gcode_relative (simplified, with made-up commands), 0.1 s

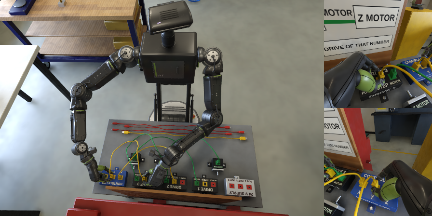R 617 -293 64, 0 64 -77, 100 2 1, 5, tips 17 33 124, 16 60 125, 7 45 63, -10 43 56, -22 42 51. L 617 -105 60, 1 -65 -76, -100 3 -4, 4, tips 17 -34 124, 16 -61 125, 7 -45 63, -10 -43 56, -22 -42 50. Base. Camera 756 77 1137, -46 -10 -88, -8 99 -8

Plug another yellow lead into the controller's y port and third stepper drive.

T1 G91 G1 X0.0 Y-0.5 Z-3.4 A0.0 B0.0 C0.0 S0.0
T1 M100 (thumb) 0.2 3.3 -2.5
T1 M100 (index) 1.1 -3.4 -2.9
T2 G91 G1 X-0.5 Y0.2 Z-3.6 A0.0 B0.0 C0.0 S0.0
